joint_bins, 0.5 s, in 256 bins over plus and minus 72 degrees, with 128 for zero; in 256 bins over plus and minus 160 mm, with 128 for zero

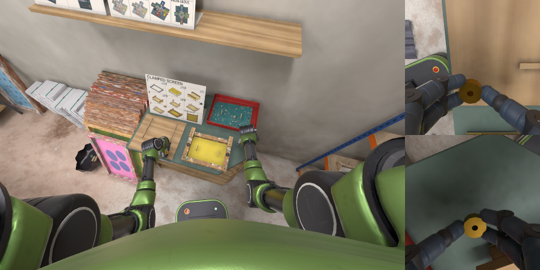R joints 8 5 73 -22 -48 -141, 527 -311 41, -5 4 -100, -80 60 6, 15, tips 0 -16 144, 12 16 146, -12 16 146. L joints 1 -3 84 23 -49 141, 491 199 47, -3 2 -100, 88 -47 -3, 15, tips 0 16 144, 12 -16 146, -12 -16 146. Torso joints 839. Base. Head -5 62. Camera 98 -6 986, 47 -4 -88, -8 -100 0

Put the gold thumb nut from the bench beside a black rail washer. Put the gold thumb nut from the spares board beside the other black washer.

118 114 152 138 121 110 0 128 128 128 128 127 128 128 128 128 109 137 125 117 126 147 1 128 128 128 128 128 128 128 128 128 128 128 128 128 128 128
